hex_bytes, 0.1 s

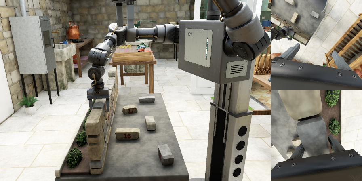R -207 477 1113, 0 100 3, -100 0 -1, 76. L -39 31 834, 0 100 0, 35 0 -94, 110. Base. Camera 702, -1 32 95, 100 3 0

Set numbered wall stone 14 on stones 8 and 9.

8008008008008008004F7800800800800800800000800800800
